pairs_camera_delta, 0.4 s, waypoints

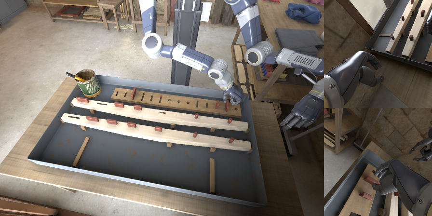R 350 -35 848, 1 60 80, 98 14 -11, 22, tips 15 28 124, 24 65 125, 7 65 125, -10 40 66, -21 39 60. L 527 58 690, -2 62 78, 71 -54 45, 26, tips 15 -26 125, 24 -67 125, 7 -67 125, -10 -40 66, -21 -39 60. Base. Camera 744, -1 -59 -80

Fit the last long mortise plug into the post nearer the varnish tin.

R: position x=+0 y=+11 z=+16 grip=-13 thumb thumb_x=+0 thumb_y=+7 thumb_z=+0 index index_x=+0 index_y=-8 index_z=+0 middle middle_x=+0 middle_y=-8 middle_z=+0 ring ring_x=+0 ring_y=+0 ring_z=+0 little little_x=+0 little_y=+0 little_z=-1 | L: position x=+0 y=+0 z=+0 grip=+1 thumb thumb_x=+0 thumb_y=+0 thumb_z=+0 index index_x=+0 index_y=+0 index_z=+0 middle middle_x=+0 middle_y=+0 middle_z=+0 little little_x=+0 little_y=+0 little_z=+0
